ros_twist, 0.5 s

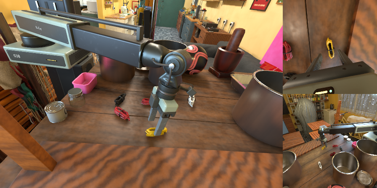R 398 697 50, 5 -13 -99, 92 38 0, 62. Camera 761 668 447, -81 -7 -58, -13 99 7

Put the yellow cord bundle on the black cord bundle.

twist: {linear: {x: 0.000, y: 0.001, z: -0.041}, angular: {x: -0.01, y: 0.00, z: 0.00}}
gripper: {position: 0.062}
